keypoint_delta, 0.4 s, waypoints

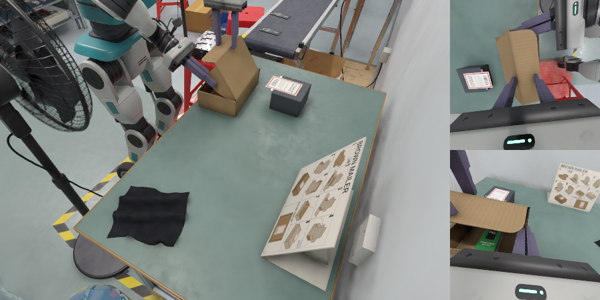R -40 549 784, 78 53 -35, -39 -3 -92, 2. L 5 472 902, 3 100 -1, -90 3 43, 48. Base. Camera 1390, 0 75 66, 100 0 0

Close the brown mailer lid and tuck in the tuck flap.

R500500501506501511494500485 L500500501496500501504500496 B500500500
